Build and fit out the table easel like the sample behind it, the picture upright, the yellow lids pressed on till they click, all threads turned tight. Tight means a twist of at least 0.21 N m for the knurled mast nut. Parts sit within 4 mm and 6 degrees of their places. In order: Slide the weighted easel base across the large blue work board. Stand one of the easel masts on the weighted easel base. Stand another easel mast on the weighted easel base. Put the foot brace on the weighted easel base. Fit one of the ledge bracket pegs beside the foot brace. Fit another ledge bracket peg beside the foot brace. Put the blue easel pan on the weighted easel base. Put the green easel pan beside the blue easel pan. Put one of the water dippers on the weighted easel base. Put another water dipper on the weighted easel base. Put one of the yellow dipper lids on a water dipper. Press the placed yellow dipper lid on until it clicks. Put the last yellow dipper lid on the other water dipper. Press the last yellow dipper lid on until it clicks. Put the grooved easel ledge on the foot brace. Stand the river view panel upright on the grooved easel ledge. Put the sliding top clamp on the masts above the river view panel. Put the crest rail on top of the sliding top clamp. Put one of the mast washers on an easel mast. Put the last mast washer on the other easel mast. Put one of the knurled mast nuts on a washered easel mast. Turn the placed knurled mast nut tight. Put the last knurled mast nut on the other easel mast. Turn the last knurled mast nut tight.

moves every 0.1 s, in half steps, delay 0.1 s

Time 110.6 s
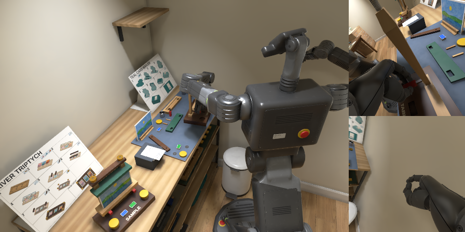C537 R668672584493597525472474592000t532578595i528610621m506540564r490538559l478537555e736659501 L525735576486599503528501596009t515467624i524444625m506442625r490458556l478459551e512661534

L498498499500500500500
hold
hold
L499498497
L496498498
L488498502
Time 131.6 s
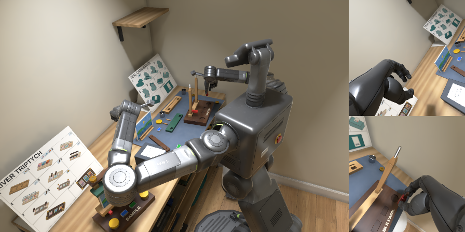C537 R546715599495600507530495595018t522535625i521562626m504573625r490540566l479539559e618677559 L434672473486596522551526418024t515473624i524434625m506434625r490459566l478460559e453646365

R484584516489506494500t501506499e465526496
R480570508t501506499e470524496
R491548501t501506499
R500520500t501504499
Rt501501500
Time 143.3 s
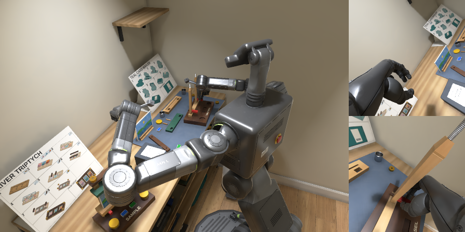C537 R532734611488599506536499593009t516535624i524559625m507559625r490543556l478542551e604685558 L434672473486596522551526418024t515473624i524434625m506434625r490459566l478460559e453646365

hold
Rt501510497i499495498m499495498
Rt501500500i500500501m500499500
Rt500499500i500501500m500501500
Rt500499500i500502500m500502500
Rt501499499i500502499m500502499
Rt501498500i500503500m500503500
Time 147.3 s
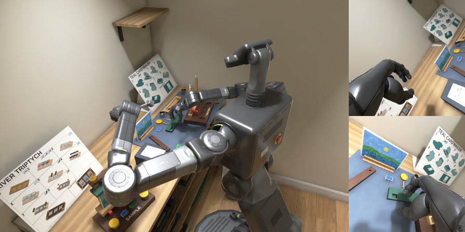C537 R487733551493600500426494567031t515524624i524570626m506570625r490540566l479539560e586689554 L434672473486596522551526418024t515473624i524434625m506434625r490459566l478460559e453646365

R397522517500468494500
R416528517500474494500
R445536512501482496500
R470536508501490498500
R492526506
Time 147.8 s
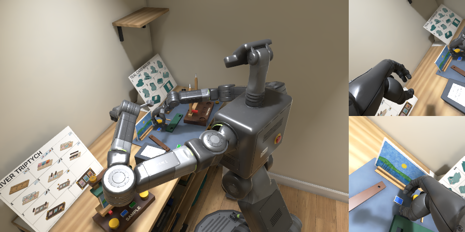C537 R462740553500600500411500545031t515524624i524570626m506570625r490540566l479539560e564686546 L434673473486596522551526418024t515473624i524434625m506434625r490459566l478460559e453646365

hold
R503500503501500503500
R504498501
hold
hold
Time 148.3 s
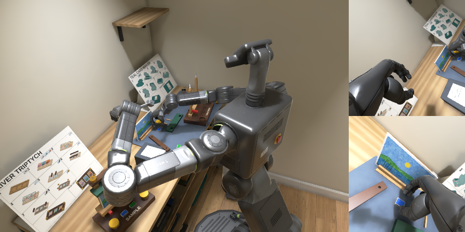C537 R461743554500600500410500544031t515524624i524570626m506570625r490540566l479539560e562687544 L434672473486596522551526418024t515473624i524434625m506434625r490459566l478460559e453646365

R504508499
R504518499
R504524499e498504495
R503522499
R503516499
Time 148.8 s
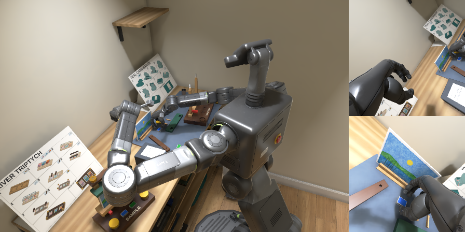C537 R461746554500600500410500544031t515524624i524570626m506570625r490540566l479539560e562688543 L434672473486596522551526418024t515473624i524434625m506434625r490459566l478460559e453646365

R504512499
R504506501
hold
hold
R503496499
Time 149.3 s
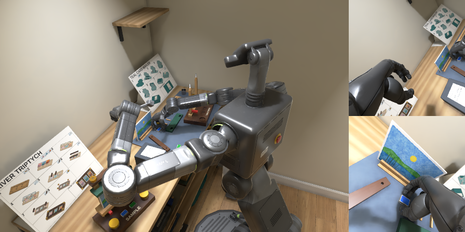C537 R461750554500600500410500544031t515524624i524570626m506570625r490540566l479539560e562689543 L434672473486596522551526418024t515473624i524434625m506434625r490459566l478460559e453646365

hold
Rt500506500i500494500m500495500
Rt500511500i500488500m500489500
Rt500509500i500491500m500491500
Rt500505499i500497499m500498499l500500499
Rt501511497i499496498m500497498r500500497l501500498
Rt502517494i498493497m499494497l501500497
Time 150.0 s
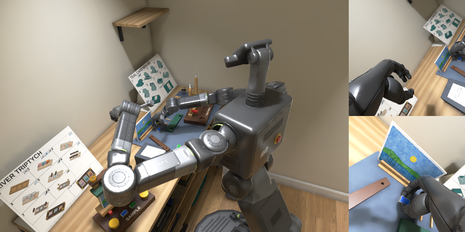C537 R461749554500600500410500544016t515531625i524562626m506562626r490540566l479539560e562689543 L434672473486596522551526418024t515473624i524434625m506434625r490459566l478460559e453646365

Rm499493497r500500497
Rt501516495i499491497m499492497r500500497l501500497
Rt501515495i499490497r500500497
Rr500500497l500500498
Rm500492497r500500497l500500498
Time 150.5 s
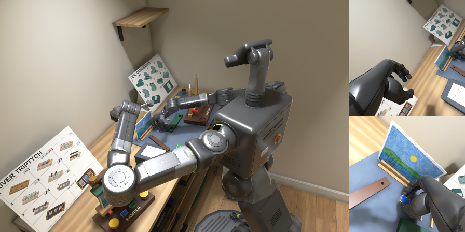C537 R461750554500600500410500544014t515533624i524562625m506563625r490540561l480539555e562689543 L434672473486596522551526418024t515473624i524434625m506434625r490459566l478460559e453646365

hold
Rr500501498l500501498
hold
R504496501
Rr499501499l500501499
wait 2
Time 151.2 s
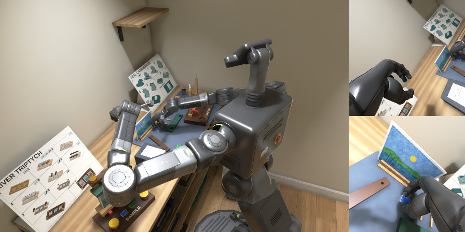C537 R462749554500600500410500544014t515533624i524562625m506562625r490541557l479540552e562689543 L434672473486596522551526418024t515473624i524434625m506434625r490459566l478460559e453646365

R513474500r500501499l500501499
R527450501
R561438507503498503500
R595446508507498505500
R621456511509498505500e622490556
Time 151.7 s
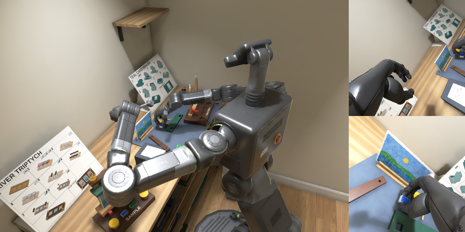C537 R469741555499600502410498543014t515533624i524562625m506562625r490542556l478541551e568687548 L434673473486596522551526418024t515473624i524434625m506434625r490459566l478460559e453646365

R630462510508496507500
R632470510509496505500
R633474508507496505500
R633478513509496505500
R633480519509496505500
